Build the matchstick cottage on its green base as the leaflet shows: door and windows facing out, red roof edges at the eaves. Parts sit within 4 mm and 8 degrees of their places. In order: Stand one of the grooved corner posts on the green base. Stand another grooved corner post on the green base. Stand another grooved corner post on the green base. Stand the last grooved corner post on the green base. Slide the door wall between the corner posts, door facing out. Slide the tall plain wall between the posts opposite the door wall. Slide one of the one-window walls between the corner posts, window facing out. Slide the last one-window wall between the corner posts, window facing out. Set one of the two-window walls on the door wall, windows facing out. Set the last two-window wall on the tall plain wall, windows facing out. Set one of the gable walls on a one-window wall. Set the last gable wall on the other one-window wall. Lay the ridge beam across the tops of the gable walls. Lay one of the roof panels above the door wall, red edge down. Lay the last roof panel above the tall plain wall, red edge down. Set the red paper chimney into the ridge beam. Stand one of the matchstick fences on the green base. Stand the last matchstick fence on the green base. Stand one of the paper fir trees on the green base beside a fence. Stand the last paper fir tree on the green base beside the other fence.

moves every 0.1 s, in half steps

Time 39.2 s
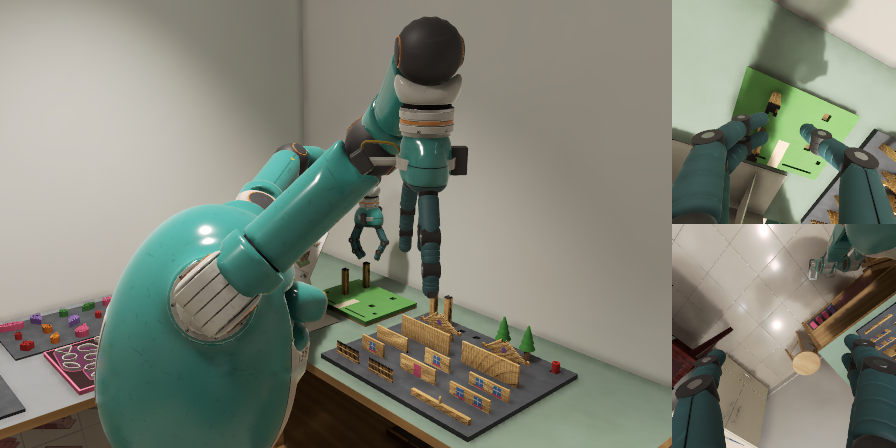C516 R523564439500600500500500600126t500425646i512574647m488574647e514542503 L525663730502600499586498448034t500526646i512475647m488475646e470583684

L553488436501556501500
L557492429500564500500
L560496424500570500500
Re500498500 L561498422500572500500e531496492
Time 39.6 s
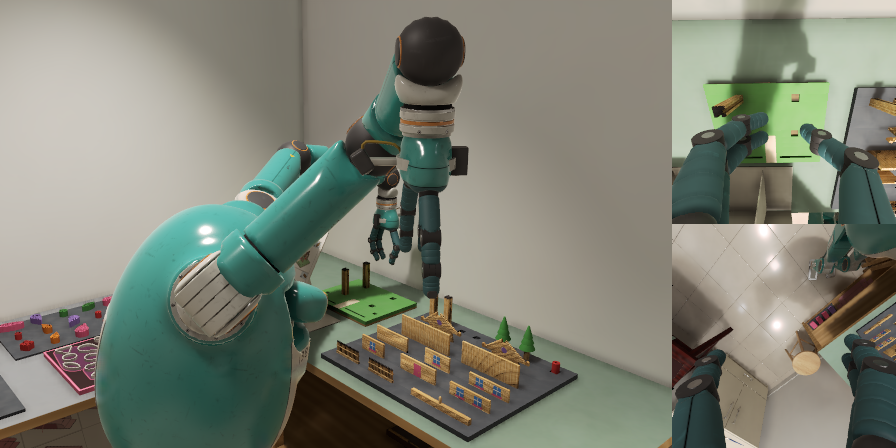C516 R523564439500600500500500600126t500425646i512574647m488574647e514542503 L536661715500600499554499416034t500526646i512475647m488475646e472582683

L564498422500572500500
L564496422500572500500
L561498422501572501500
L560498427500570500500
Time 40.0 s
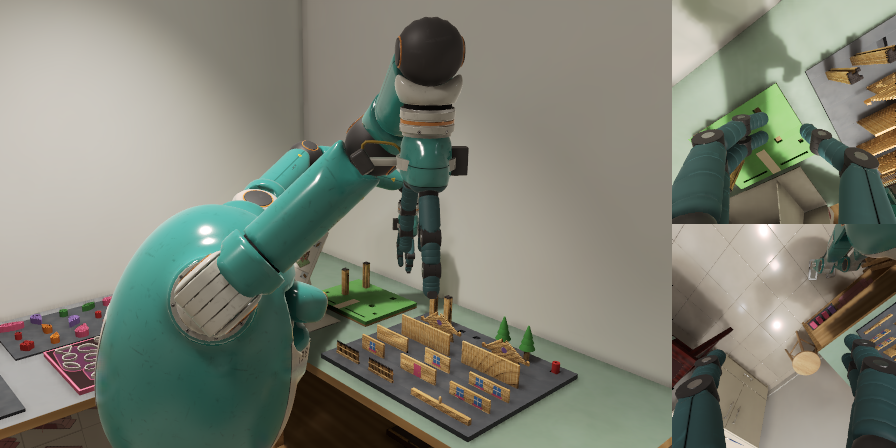C516 R524564439500600500500500600126t500425646i512574647m488574647e514542503 L550660699500600500503500400034t500526646i512475647m488475646e480582681

L557500429500566500500
L551506435500556500500
L545512443500542500500
L536520457500528500500
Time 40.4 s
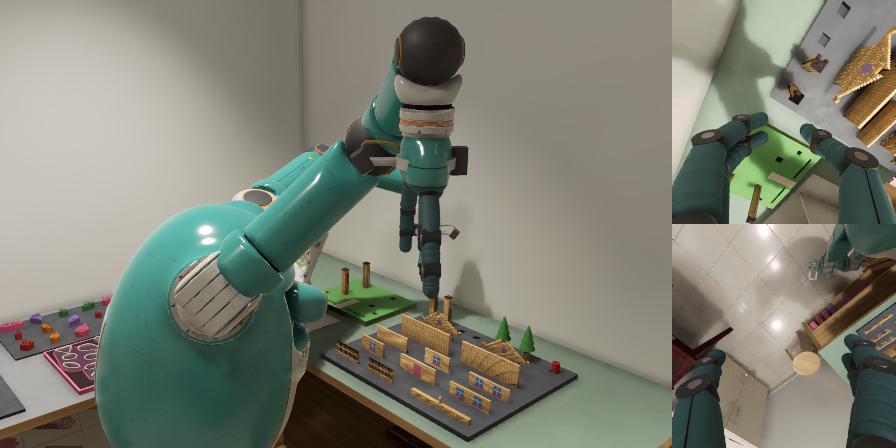C516 R524564439500600500500500600126t500425646i512574647m488574647e514542503 L561661685499600500462500407034t500526646i512475647m488475646e489584678

L522528474
L510526488499504499500
L503514497
L500504500
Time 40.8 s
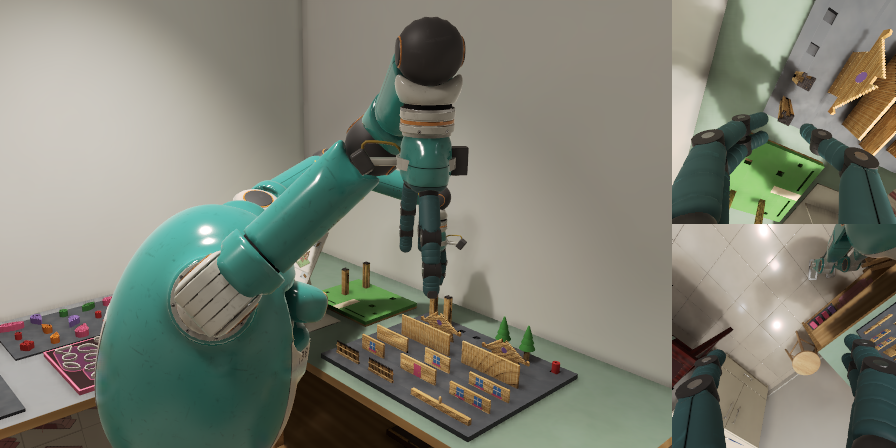C516 R524564439500600500500500600126t500425646i512574647m488574647e514542503 L564666681500600500456500410034t500526646i512475647m488475646e492586676

hold
hold
L499518499500498500500t500495500i500506500m500505500e506498497
L500534497
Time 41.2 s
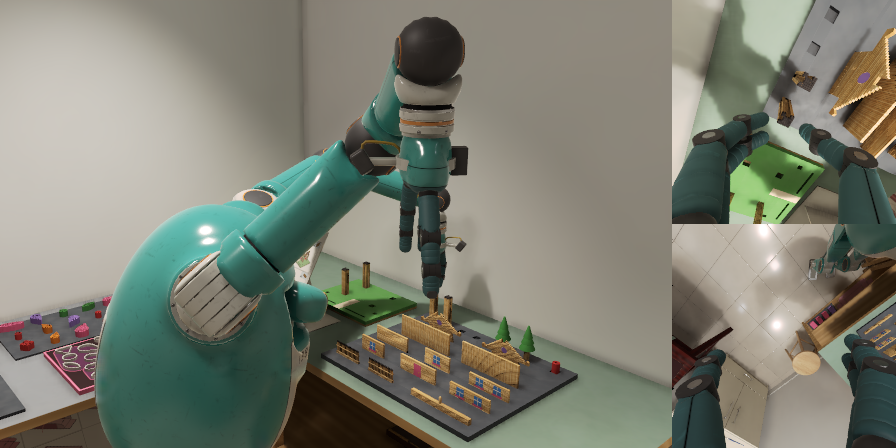C516 R523564439500600500500500600126t500425646i512574647m488574647e514542503 L564669681500600500457500410030t500524646i512477647m488477646e493586676

L500538497t500495500i500506500
L500530500t500495500i500506500m500505500
L500518500t500495500i500506500m500505500
Lt500495500i500506500m500505500
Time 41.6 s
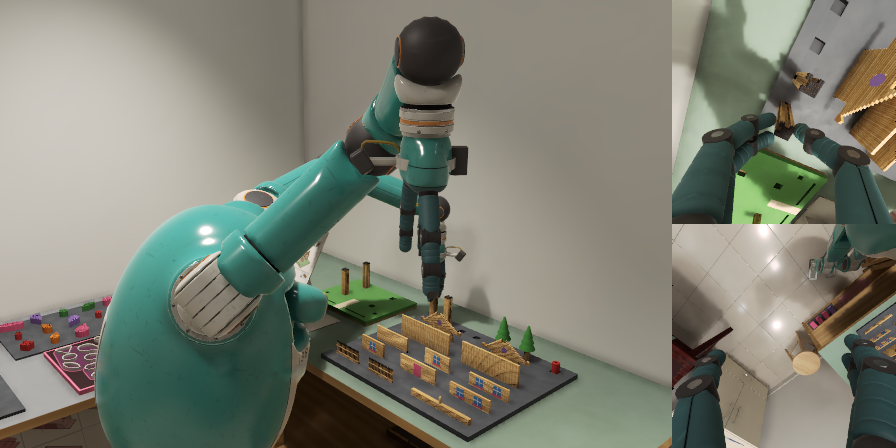C516 R523564439500600500500500600126t500425646i512574647m488574647e514542503 L564674680500600500457500410017t500518646i512484647m488483646e494588676

L501500501t500495500i500506500m500505500
Lt500495500i500506500m500505500
Lt500495500i500506499m500505500
Lt500500499i500501499m500505500
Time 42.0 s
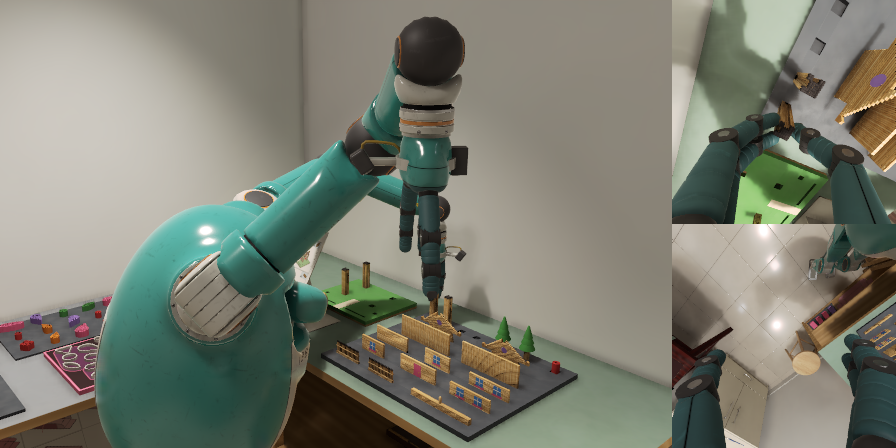C516 R523564439500600500500500600126t500425646i512574647m488574647e514542503 L564674681500600500457500410009t500515646i512488648m488488647e494588676

Lm500505500
Lm500505500
Lm500505500
Lt500498499i500502499m500501499
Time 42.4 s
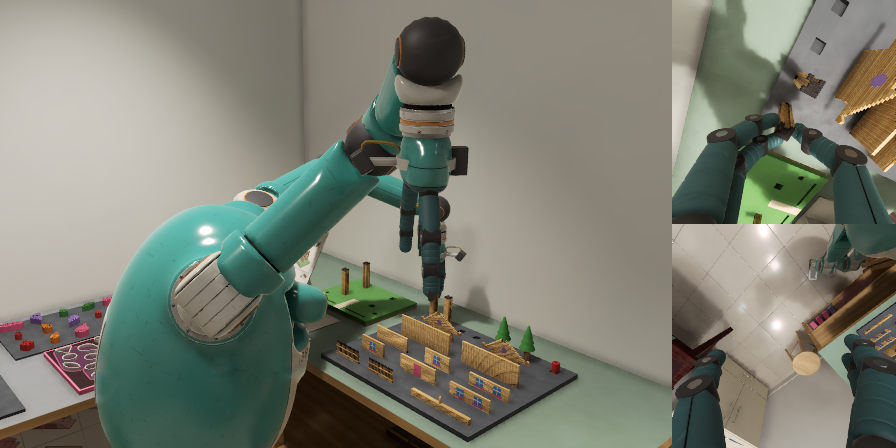C516 R524564439500600500500500600126t500425646i512574647m488574647e514542503 L564674681500600500457500410008t500516645i512487647m488494647e494588676

Lt500495498i500505498m500502498
Lt500492498i500507498m500503498
Lt500492497i500508497m500504498
L500490500
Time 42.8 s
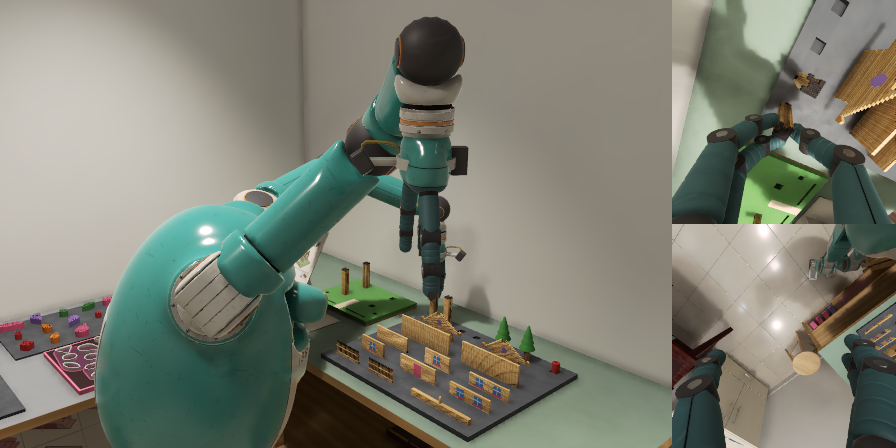C516 R524564439500600500500500600126t500425646i512574647m488574647e514542503 L564674681500600500457500410004t500513645i512487647m488497644e494588676

L500482500t500494498i500509497
L500476500
L496474501501498501500
L484472507501490501500i500510497
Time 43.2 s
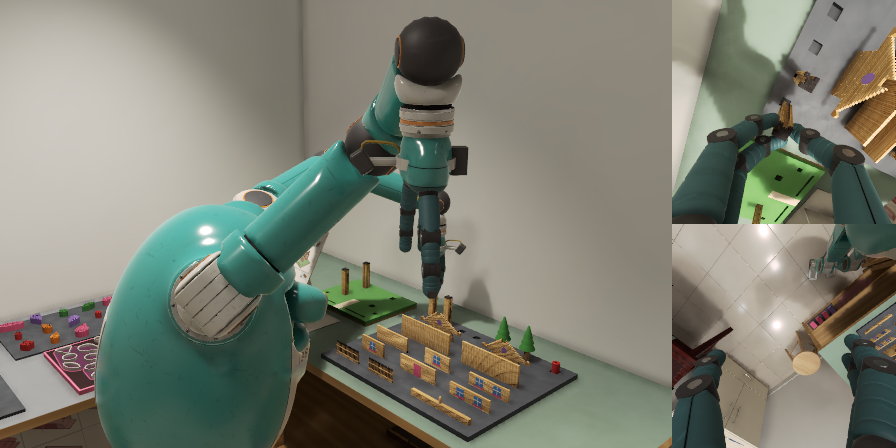C516 R524564439500600500500500600126t500425646i512574647m488574647e514542503 L563668681500600500458500409004t500513645i512487647m488497644e493587676

L473470512500478503500
L461474517500462506500
L453482520500448508500
L446490524498434510500
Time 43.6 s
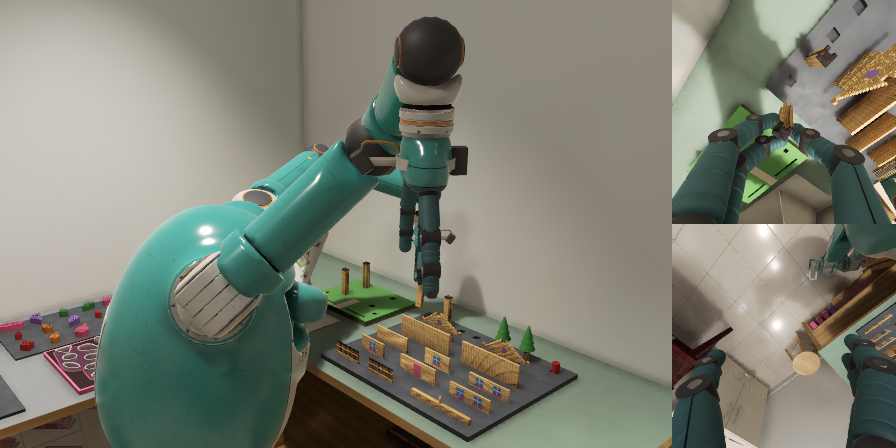C516 R523564439500600500500500600126t500425646i512574647m488574647e514542503 L555663685495600499489499401003t500513645i512488647m488497644e487584679

L440494527496428510500
L437496530496426510500
L437498530496424510500
L436500528493424510500
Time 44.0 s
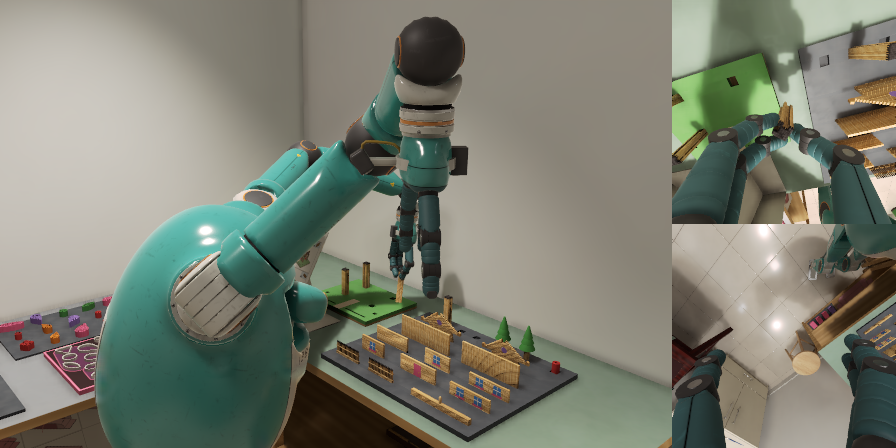C516 R523564439500600500500500600126t500425646i512574647m488574647e514542503 L541663691491599492543497410003t500513645i512488647m488497644e478582681

L437500527491424508500
L438502528493426507500
L441504528491432505500
L446510524491442503500
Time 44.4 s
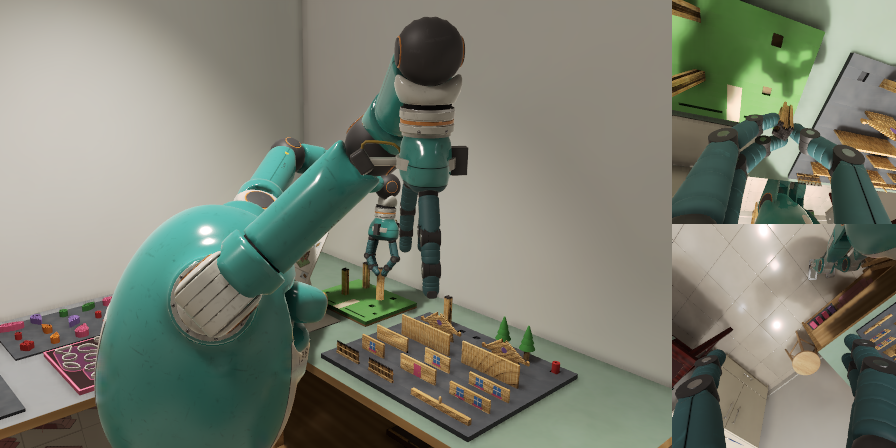C516 R523564439500600500500500600126t500425646i512574647m488574647e514542503 L528663696493598481583495444003t500513645i512488647m488497644e467580683

L456516520494456503500
L469524513496474501500
L483528508
L493520504500498500500
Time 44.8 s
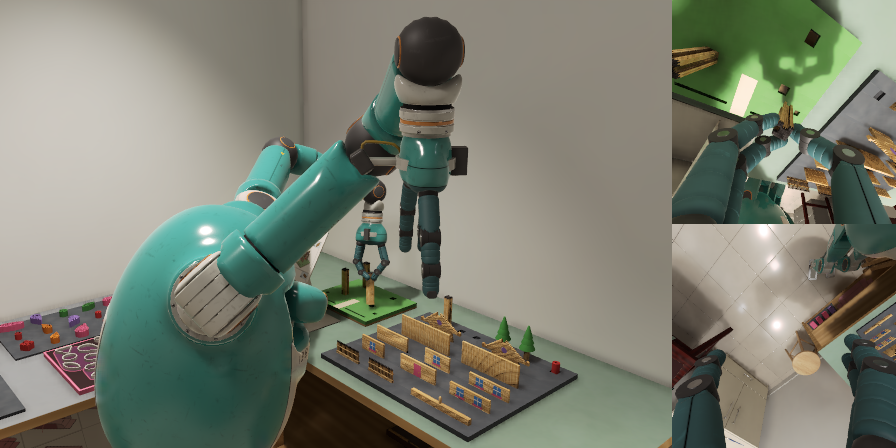C516 R523564439500600500500500600126t500425646i512574647m488574647e514542503 L522668699496597477591494459003t500513645i512488647m488497644e463580684

hold
hold
hold
L501500501
L504502504503500500500i500511496m500502500
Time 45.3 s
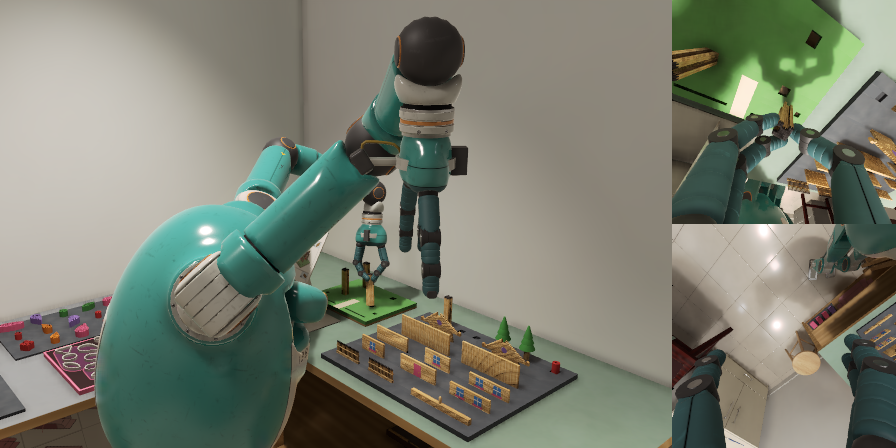C516 R523564439500600500500500600126t500425646i512574647m488574647e514542503 L522669699496597478591494459003t500513645i512488647m488497644e463580684

L505504509504498502500
L507504510506498503500
L505502509
L505502509504500502500
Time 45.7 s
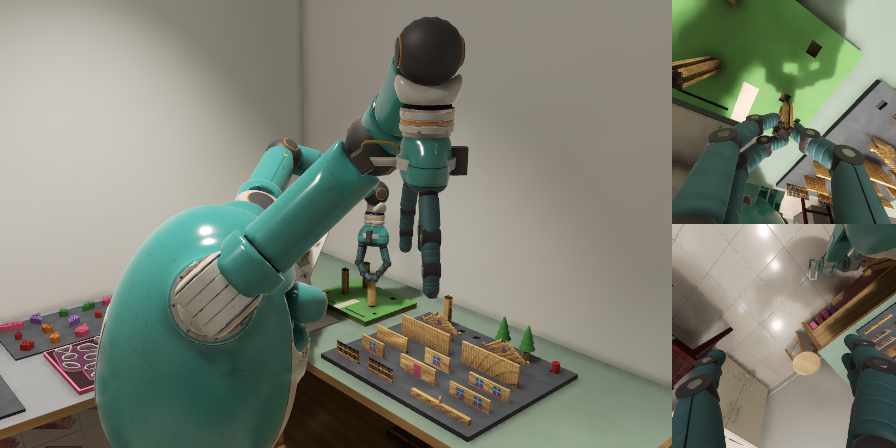C516 R524564439500600500500500600126t500425646i512574647m488574647e514542503 L524669701495598481591497460003t500513645i512488647m488498644e465581684

L504502510506498503500t500495498i500509496m500499500
L504504510506498503500t500496499i500508497
L504504507
L501506504
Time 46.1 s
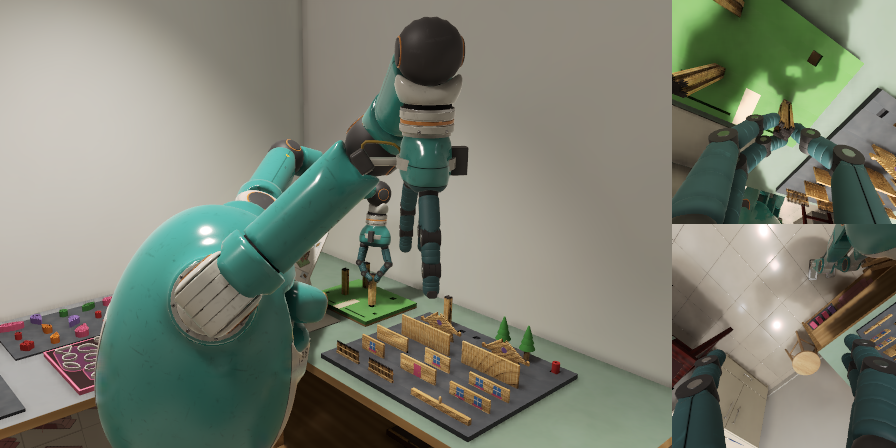C516 R524564439500600500500500600126t500425646i512574647m488574647e514542503 L525670703494598484592499460004t500514645i512488647m488497644e466581684

L501506504
L500504506
L500502506
L500502503503500500500
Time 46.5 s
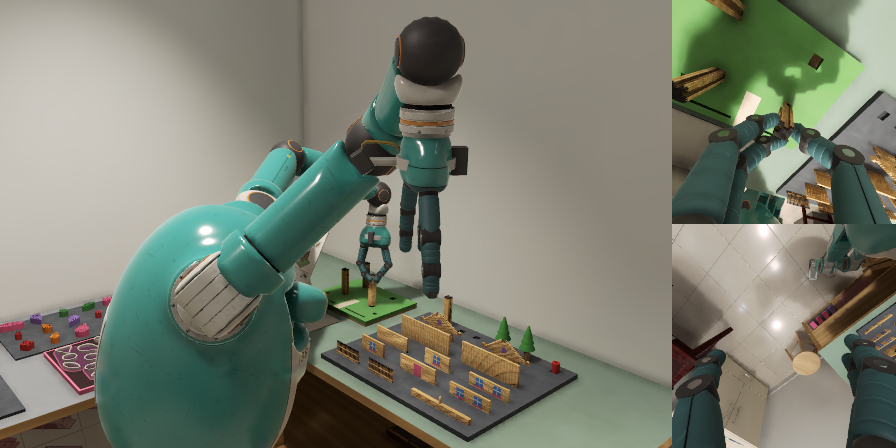C516 R524564439500600500500500600126t500425646i512574647m488574647e514542503 L525671704494599484592499460004t500514645i512488647m488497644e467582684

L499504499506500500500
L499504493511500500500
L499506490513500499500
L499506487514500498500
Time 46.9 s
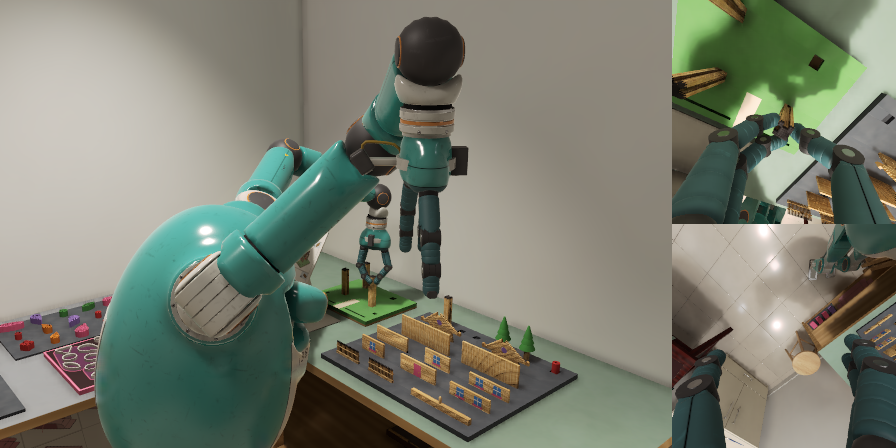C516 R524564439500600500500500600126t500425646i512574647m488574647e514542503 L524672703494599492592502460004t500514645i512488647m488497644e465581684

L499504487514500498500
L499504487513500499500
L499504487513500499500
L500506489513500499500
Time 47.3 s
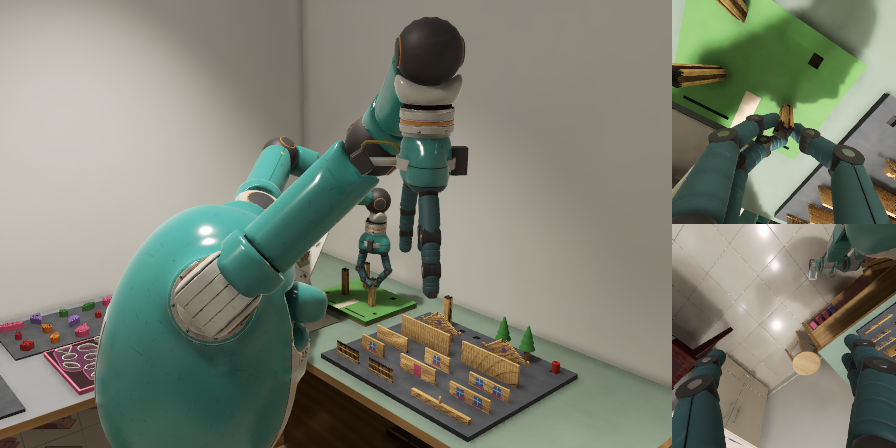C516 R524564439500600500500500600126t500425646i512574647m488574647e514542503 L524673700495600502592505460004t500514645i512488647m488497644e463580684

L500506492511500500500
L499506493508500500500
hold
Lt500495498i500509496
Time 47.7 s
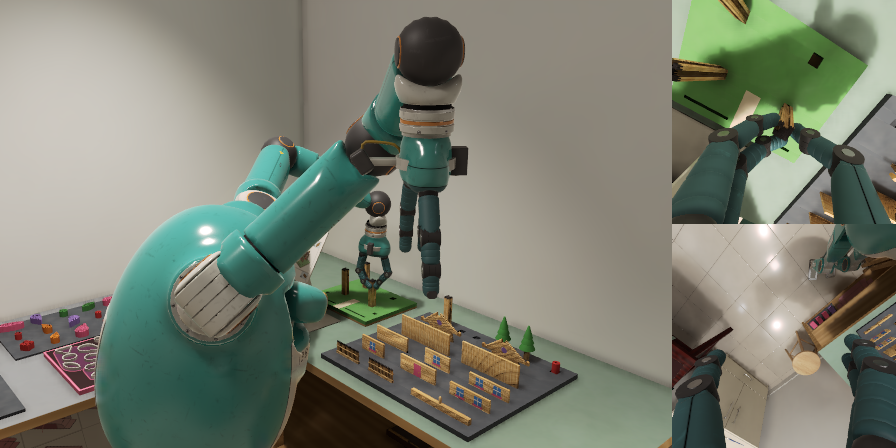C516 R523564439500600500500500600126t500425646i512574647m488574647e514542503 L524674699496600507592507461004t500514645i512488647m488497644e462579684

hold
hold
Lt500497499i500505498
Lt500499500i500501500
Lt500502500i500499500m500499500
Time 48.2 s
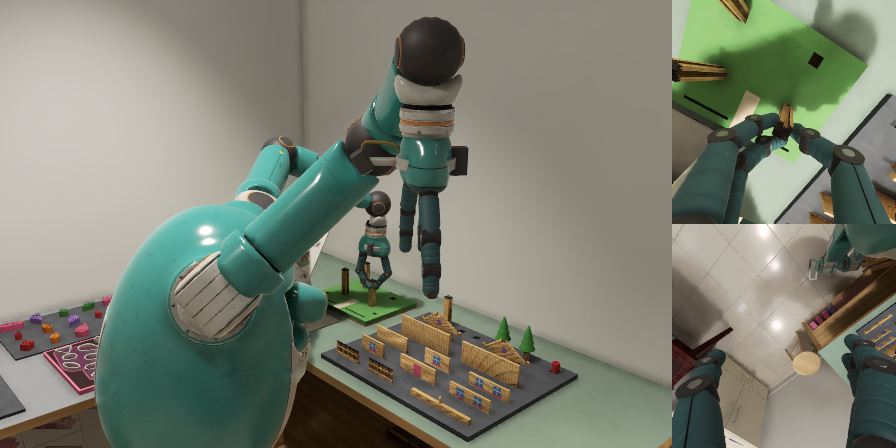C516 R523564439500600500500500600126t500425646i512574647m488574647e514542503 L524674699495600507592507461005t500514645i512487647m488497644e462579684

Lt500503500i500498500m500497500
Lt500504500i500497500m500495500
Lt500507500i500493500m500488501
Lt500511500i500489500m500482502
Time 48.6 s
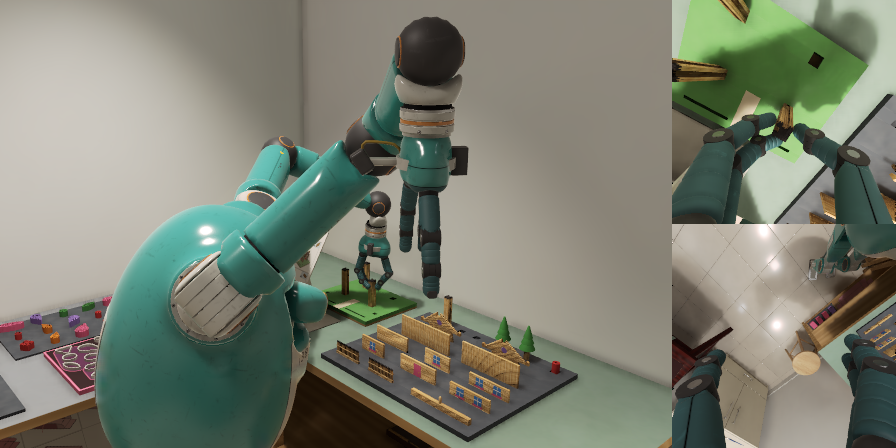C516 R524564439500600500500500600126t500425646i512574647m488574647e514542503 L524674699495600506592507461017t500520645i512482647m488490645e462580684

Lt500508500i500491499m500484502
Lm500489501
hold
Lm500497500
hold
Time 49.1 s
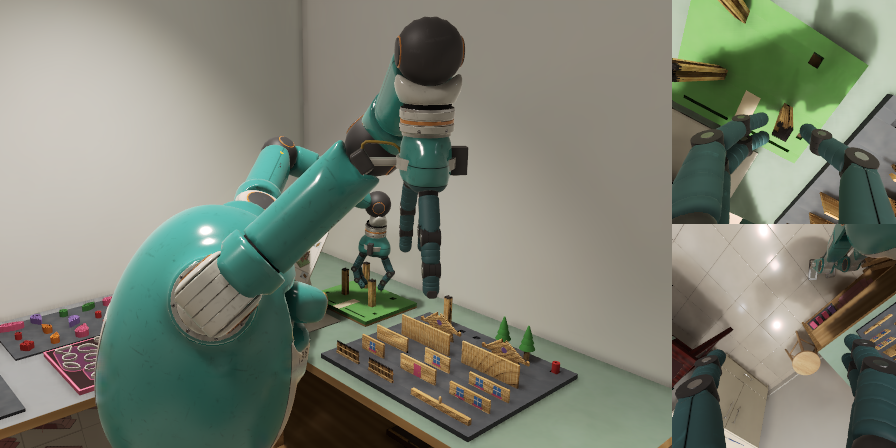C516 R523564439500600500500500600126t500425646i512574647m488574647e514542503 L524674699495600506592507461034t500526645i512475646m488475646e462579684

hold
hold
L501492499
L501476499
L510460493
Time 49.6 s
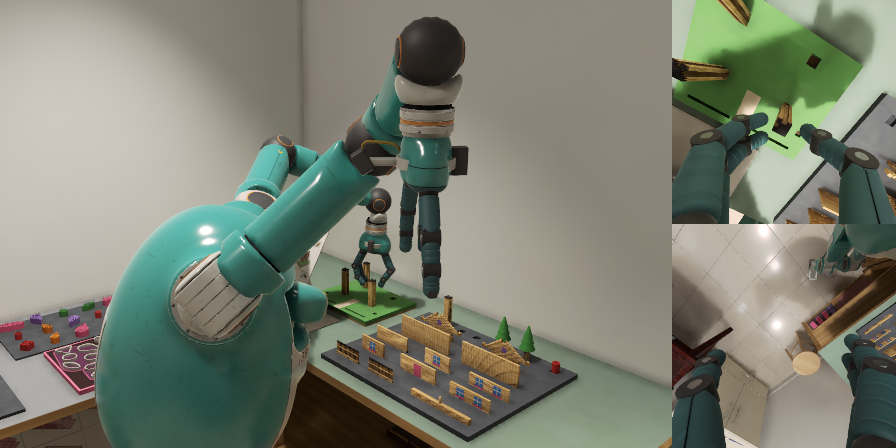C516 R524564439500600500500500600126t500425646i512574647m488574647e514542503 L524671699496600507592507461034t500526645i512475646m488475646e461579684

L524446482
L549448467499500499500
L579464450496502498500
Re501500501 L599480439494504497500e581508489
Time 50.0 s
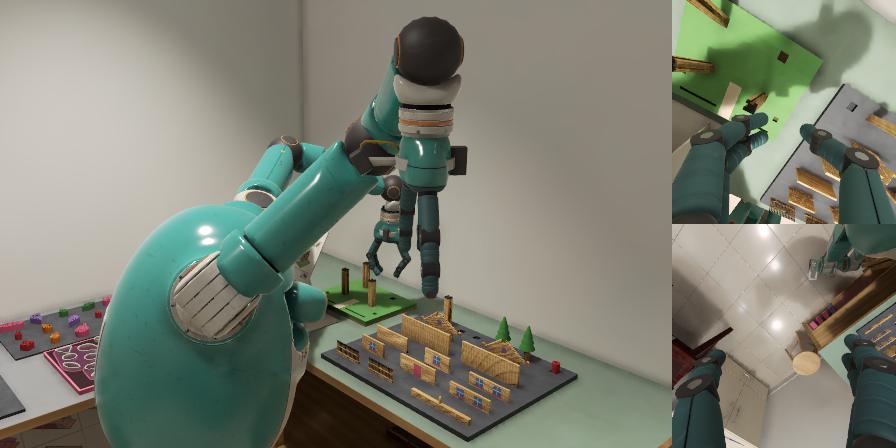C516 R523564439500600500500500600126t500425646i512574647m488574647e514542503 L537661690497600504591505460034t500526645i512475646m488475646e466579683

L609490435e592506481
L608492436497502497500e597506474
L605500433494504497500e596516470
L601502437496504496500e584518467
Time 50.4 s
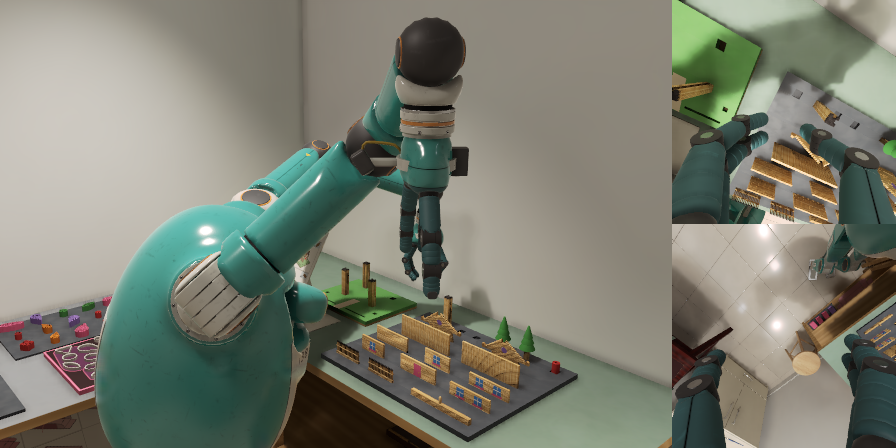C516 R524564439500600500500500600126t500425646i512574647m488574647e514542503 L560660676499600501590502457034t500526645i512475646m488475646e486581678

L588512447497502497500e579520464
L565520461
L537530478499500499500
L516526490
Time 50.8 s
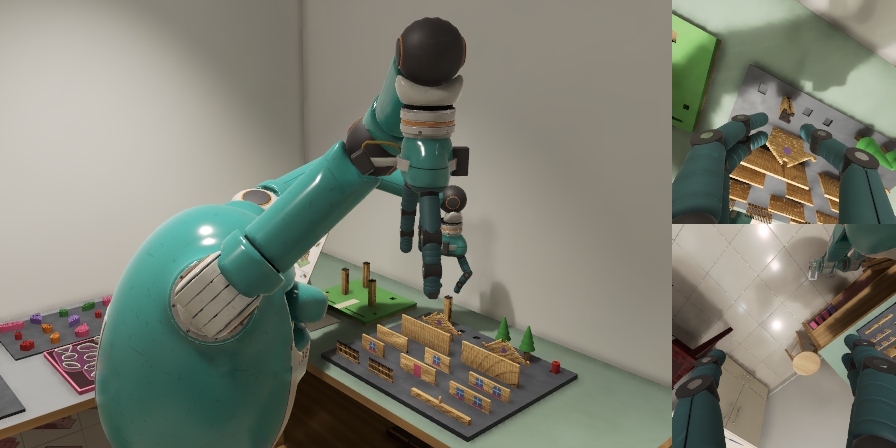C516 R524564439500600500500500600126t500425646i512574647m488574647e514542503 L572665669499600500590501457034t500526645i512475646m488475646e500585672

L504516499
hold
L500500500
hold
L500506500t500495500i500505500m500505500
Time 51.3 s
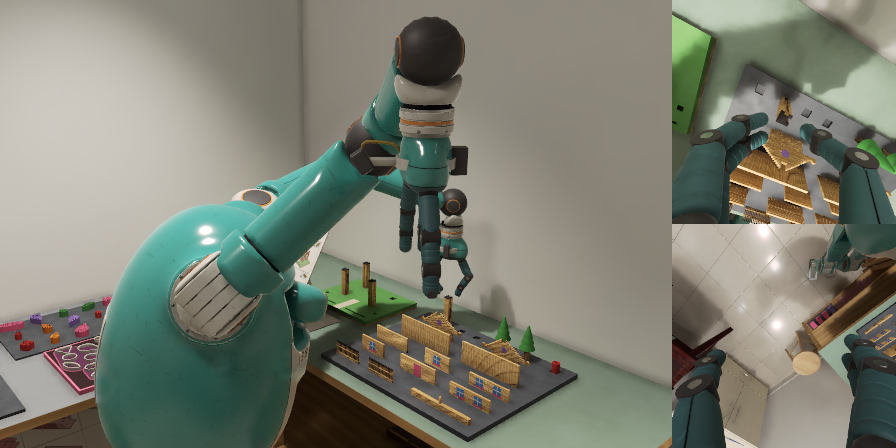C516 R524564439500600500500500600126t500425646i512574647m488574647e514542503 L572666669500600500590500457034t500526645i512475646m488475646e501586671

L501522501499500501500
L501534501t500495500
L500536500t500495500i500505500m500505500
L500526500t500495500i500505500m500505500
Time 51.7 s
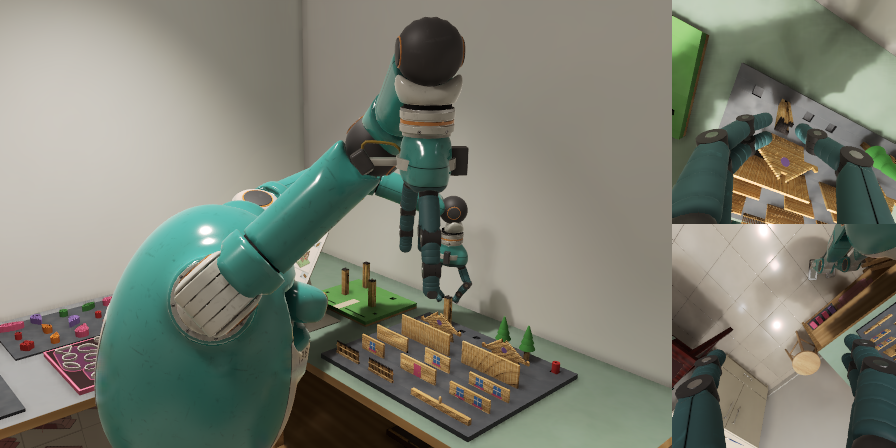C516 R524564439500600500500500600126t500425646i512574647m488574647e514542503 L573672669499600499590500457023t500520645i512480646m488480646e502589671

L499514501t500495500
Lt500495500i500505500m500505500
Lt500495500i500505500m500505500
Lt500495500i500505500m500505500
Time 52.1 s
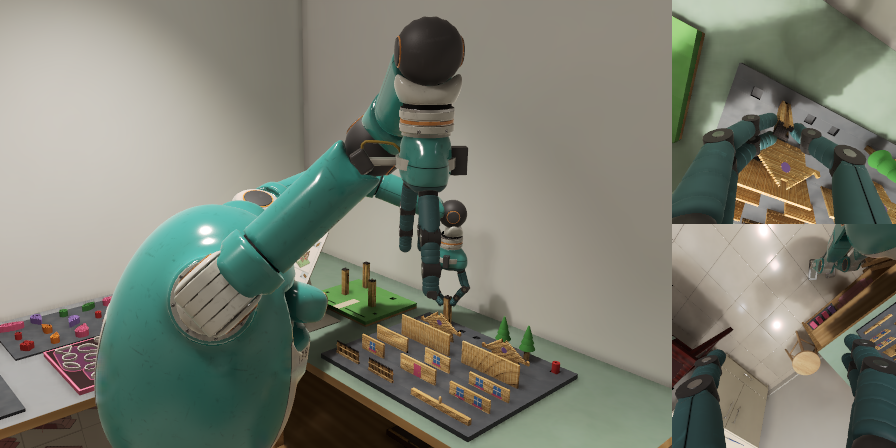C516 R523564439500600500500500600126t500425646i512574647m488574647e514542503 L572674669499600499590500457012t500515645i512485647m488486647e502590671

Lt500501500i500501500m500505500
Lt500501500i500499500m500505500
Lm500505500
Lm500505500
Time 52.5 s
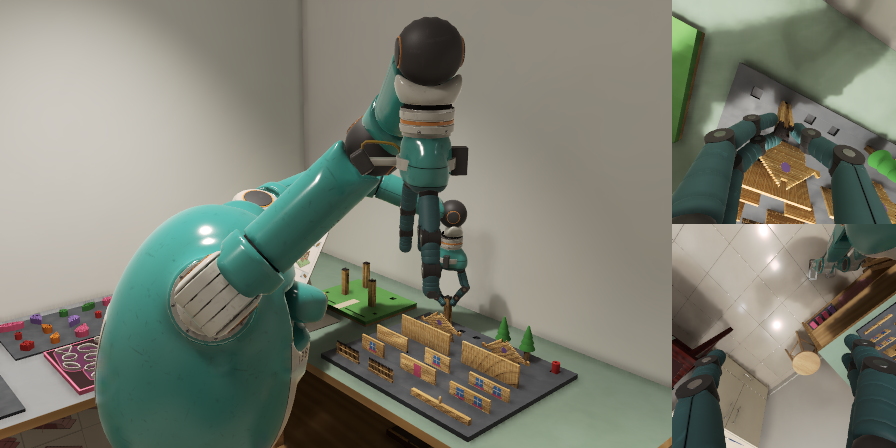C516 R523564439500600500500500600126t500425646i512574647m488574647e514542503 L572674669499600499590500457010t500515646i512485647m488491647e502590671

Lt500499500i500502500m500501500
Lt500495498i500505499m500502499
Lt500492497i500507498m500504498
Lt500490496i500508497m500505497
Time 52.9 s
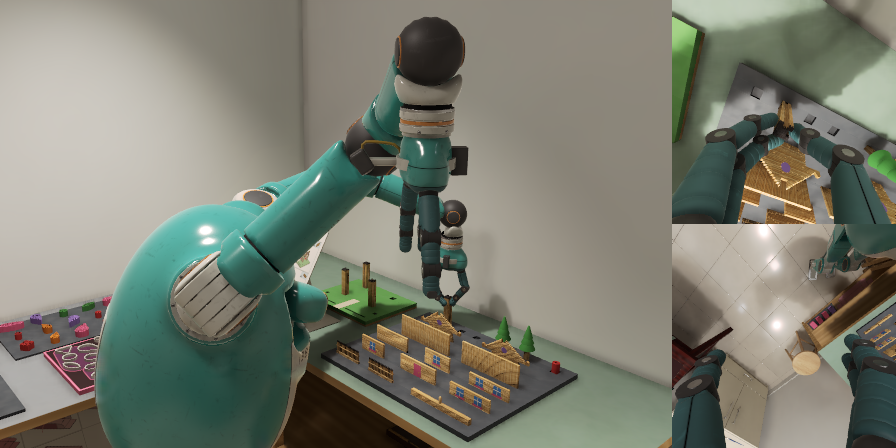C516 R524564439500600500500500600126t500425646i512574647m488574647e514542503 L572674669499600499590500457005t500513645i512486647m488495646e502590671

L500496500t500492497m500504498
L500486500i500509497
L500478500
L500474500
